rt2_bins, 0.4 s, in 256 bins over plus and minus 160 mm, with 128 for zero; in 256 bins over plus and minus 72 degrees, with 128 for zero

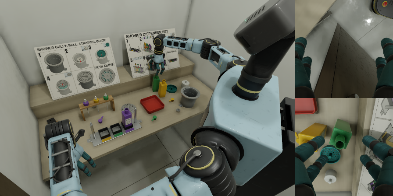R 542 -452 173, 1 0 -100, 87 -49 0, 58, tips 19 -37 131, 19 37 131, -19 37 131, -19 -37 131. L 494 305 129, 0 0 -100, -96 -26 0, 112, tips 19 66 131, 19 -66 131, -19 -66 131, -19 66 131. Base. Camera 124 437 778, 35 -66 -66, -86 -51 6

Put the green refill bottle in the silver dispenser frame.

0 124 129 121 128 128 203 123 128 128 128 128 128 128 128 128 128 128 128 128 128 128 128 128 128 128 0 128 128 128 128 128 128 128 128 128 128 128 128 128 128 128
